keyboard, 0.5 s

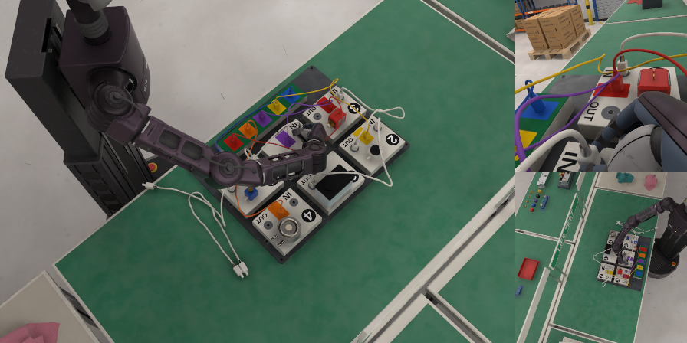R 56 1426 836, -54 66 52, 75 10 65, 5, tips 14 25 105, 15 48 105, 5 38 53, -9 36 47, -18 35 42. Base. Camera 1486, -5 90 44, 100 5 0

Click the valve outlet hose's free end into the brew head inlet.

> d1 r7 x2 thumb -1 -22 7 index -1 20 8
